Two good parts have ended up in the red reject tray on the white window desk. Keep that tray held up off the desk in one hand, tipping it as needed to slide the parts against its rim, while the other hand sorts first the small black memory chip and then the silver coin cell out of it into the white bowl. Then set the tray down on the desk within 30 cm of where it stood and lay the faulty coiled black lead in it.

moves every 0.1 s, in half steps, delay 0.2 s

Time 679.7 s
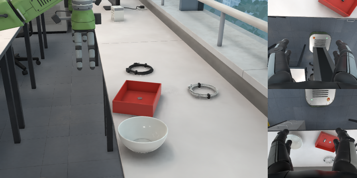C525 R466581482500600500484500599126t518426647i518574647m482574647r482426647e400546453 L450581552500600500516500401127t518574647i518426647m482426647r482574647e378544549

R498500499 L498500499
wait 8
Lt500499500i500501500m500501500r500499500
R500500500500494500500t500506500i500494500m500494500r500506500 L504504495498496499500t500494500i500506500m500506500r500494500
R503502500500488500500t500512500i500489500m500489500r500511500 L511508489498490499500t500488500i500512500m500512500r500488500
R506506499500478500500t500511500i500489500m500489500r500511500 L522516482496480499500t500489500i500512500m500512500r500488500
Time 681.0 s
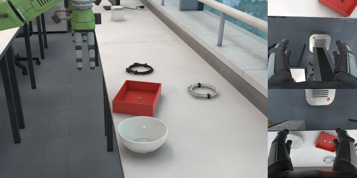C525 R466581482500600500484500599126t518426647i518573647m482573647r482427647e400546453 L450581552500600500516500401127t518573647i518427647m482427647r482573647e378544549

R510510497500468500500t500509499i500490499m500490499r500510499 L528522477494474498500t500491500i500511500m500511500r500489500
R514512495500458500500t500506500i500489500m500489500r500511500 L532526475492472497500t500494500i500511500m500511500r500489500
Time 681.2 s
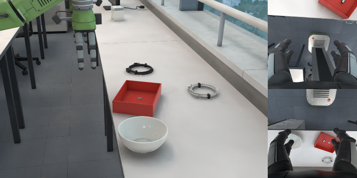C525 R466582482500600500478500598114t518435647i518565647m482565647r482435647e400546453 L451582551500600499521499402114t518565647i518435647m482435647r482565647e379546549

R515512497502454501500t500505500i500489500m500489500r500511500 L534526473492474497500t500495500i500511500m500511500r500489500e523528500
R515514497502452501500t500505500i500488500m500488500r500512500e506498502 L532526472492472497500t500495500i500511500m500511500r500489500e521526499
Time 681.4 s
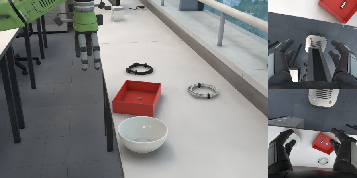C525 R467583481500600500466500594103t518440647i518559647m482559647r482441647e401546453 L455585548501600497531497405102t518560647i518441647m482441647r482558647e381548549

R514514498500452500500t500507500i500489498m500489498r500511498 L529526472494472495500t500493500i500511500m500511500r500489500
R512512497500452500500t500508500i500489493m500489493r500511493 L529524472492472494500t500492500i500511500m500511500r500489500
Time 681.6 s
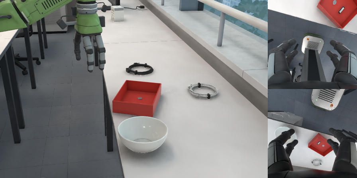C525 R469584481499600500450499587093t518443647i518552647m482552647r482448647e402546453 L459588545502600495539494408092t518556647i518449647m482449647r482551647e384551549

R514512498500452500500t500508500i500488487m500488487r500512487 L532524472492472494500t500491500i500512500m500512500r500488500
R515514497500452500500t500509497i500488486m500488486r500512486 L532526472494472495500t500491500i500512500m500512500r500488500
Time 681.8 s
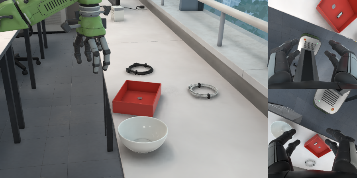C525 R471586481498600500436499577081t518448647i518545646m482545646r482455646e403546454 L462591542504600493548492413081t518552647i518455647m482455647r482545647e387554549

R515514497500452500500t500509494i500489491m500489491r500511491 L532526472494472495500t500491500i500512500m500512500r500488500
R515512497502452501500t500509491i500496496m500496496r500504496 L531526473493472492500t500492500i500506500m500506500r500494500
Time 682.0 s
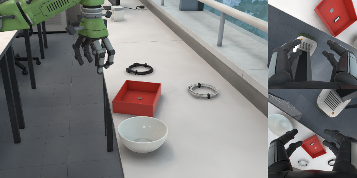C525 R472587481498600500424499565067t518453647i518536637m482536637r482464637e404545454 L465594540506599491557489419069t518546647i518462647m482462647r482538647e389558549

R514512495500452500500t500510488i500497499m500497499r500503499 L531526473493472492500t500489500i500506500m500506500r500494500
R512512497500452500500t500511489i500498499m500498499r500502499 L529524472495472494500t500488500i500504500m500504500r500496500
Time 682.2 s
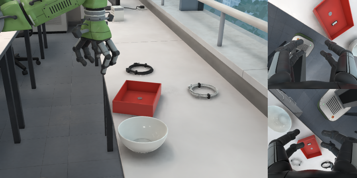C525 R474588480498600500416498555057t518458644i518531632m482531632r482469632e405545455 L468596537508599490563487423059t518542647i518467647m482467647r482533647e391561548

R512514497500452500500t500508495 L529524472495472494500t500497499i500505499m500505499r500495499
R514514498500452500500t500501504i500491497m500491497r500509497 L529526472495472494500t500488497i500520494m500520494r500480494
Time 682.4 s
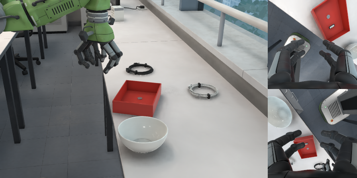C525 R476590480497600499406498535046t518467635i518529631m482529631r482471631e407545455 L472599534512599489571483432047t518534647i518471647m482471647r482529647e393564548

R515514497500452500500t500493504i500499500m500499500r500501500 L532526472496472492500t500496500i500501500m500501500r500499500
R515514497500452500500t500500498 L532526472496472492500t500490498i500510497m500510497r500490497
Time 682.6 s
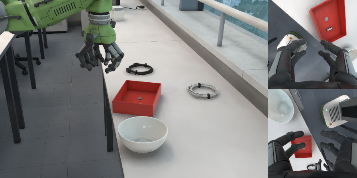C525 R477591480497600499403497523041t518471631i518528630m482528630r482472630e408544455 L475601532514598489576482438041t518530647i518473647m482473647r482527647e394567548

R515512497500454500500t500503495 L529526472496472492500t500502501i500491502m500491502r500509502
R512512497500454500500 L529526472496472492500
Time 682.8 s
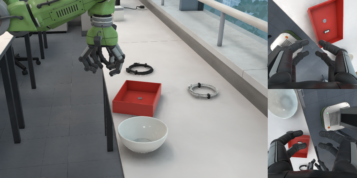C525 R479593479497600498400497501041t518467635i518524630m482524630r482476630e409544456 L479605528518598489583479448028t518525646i518481645m482481645r482519645e396568547

R514512498498452499500 L528528474496472492500
R514514498498452499500t500502499 L523538477496472492500i500496501m500496501r500504501
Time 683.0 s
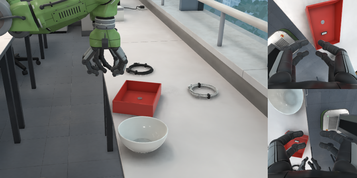C525 R481595479497600498401496485039t518471631i518526630m482526630r482474630e410544456 L483608525522597490587476457028t518524646i518480645m482480645r482520645e397570546

R514512498500452500500t500501500 L515548484496474492500
R512512497500452500500t500501500 L509544492498480493500
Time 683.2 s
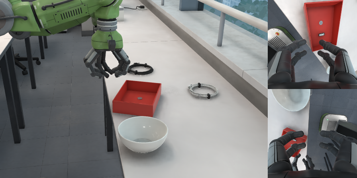C525 R483596479497600496405496468039t518472631i518526630m482526630r482474630e411544456 L486611522525596491590473466035t518526646i518475646m482475646r482525646e398571545

R512514497498452499500 L502532497498486496500
R514514498498452499500 L498518499
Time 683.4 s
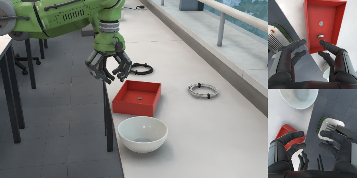C525 R484598478497600496412496452038t518473630i518526630m482526630r482474630e413544457 L488616521528596492592471474036t518526646i518474646m482474646r482526646e398572545

R514512498498452499500 L497508500500498497500
R515512497500452500500
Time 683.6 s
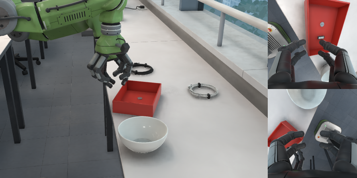C525 R485599478498600495419496441038t518473630i518526630m482526630r482474630e413543457 L488618521529595493593470478036t518526646i518474646m482474646r482526646e397573545

R514512498500454500500 L497498500
R512512497498456499500
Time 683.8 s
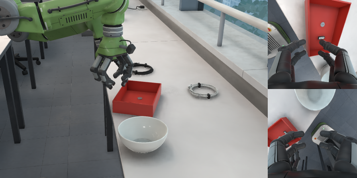C525 R487601478499600494434495425038t518473630i518526630m482526630r482474630e415543457 L488620521530595493593469479036t518526646i518474646m482474646r482526646e396573545

R510510497498462499500
R507508498500472500500
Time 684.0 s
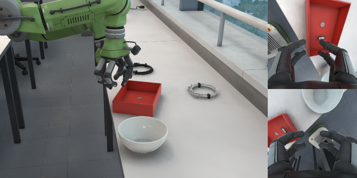C525 R489602478499600494447495415038t518473630i518526630m482526630r482474630e416543458 L488619521530595493593469479036t518526646i518474646m482474646r482526646e396573545

R503504500500482500500
R500502500
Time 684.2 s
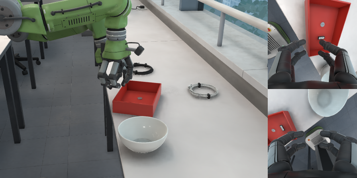C525 R490603477500600494458494409038t518473630i518526630m482526630r482474630e416543458 L488619521530595493593469479036t518526646i518474646m482474646r482526646e396573545

hold
hold
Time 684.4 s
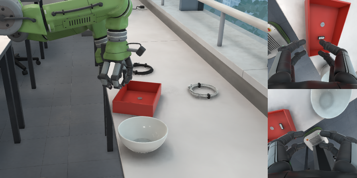C525 R491604477501600494463494407038t518473630i518526630m482526630r482474630e417543458 L488619521530595493593469479036t518526646i518474646m482474646r482526646e396573545

hold
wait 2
R497498500 L497498500
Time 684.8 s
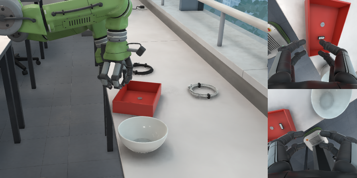C525 R491604477501600494463494407038t518473630i518526630m482526630r482474630e417543458 L488619521530595493593469479036t518526646i518474646m482474646r482526646e396573545

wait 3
L497506500t500496500i500505500m500505500r500495500
L496518502
L495536504t500496500
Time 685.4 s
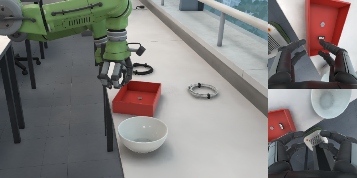C525 R491604477501600494463494407038t518473630i518526630m482526630r482474630e417543458 L488619521530595493593469479036t518526646i518474646m482474646r482526646e396573545

L498548503i500501500m500501500r500499500
L496552502499500502500t500493498i500510497m500510497r500490497
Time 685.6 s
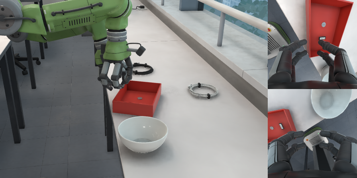C525 R491604477501600494463494407038t518473630i518526630m482526630r482474630e417543458 L488621521530595493593469479030t518523646i518477646m482477646r482523646e395573545

L497544500t500499500i500502500m500502500r500498500
R498498499 L497534500t500497501i500503501m500503501r500496501
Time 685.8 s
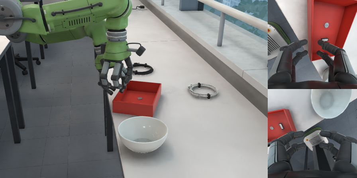C525 R491604477501600494463494407038t518473630i518526630m482526630r482474630e417543458 L488627521530595493593469478027t518521646i518479646m482479646r482521646e395574546

L497522500t500498501i500502501m500502501r500498501
L497510500t500496501r500496501
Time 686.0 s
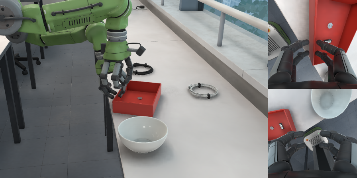C525 R491604477501600494463494407038t518473630i518526630m482526630r482474630e417543458 L487631521529595493593470479019t518518645i518484645m482484645r482516645e395575546

Lt500495500i500505500m500505500r500495500
Lt500495500i500504500m500504500r500495500
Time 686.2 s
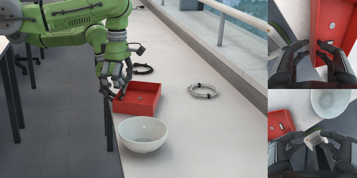C525 R491604477501600494463494407038t518473630i518526630m482526630r482474630e417543458 L487634521529595493593470479018t518517647i518484646m482484646r482516646e395575546

Lt500494500i500504500m500504500r500494500
L500500500t500495500i500505500m500505500r500495500
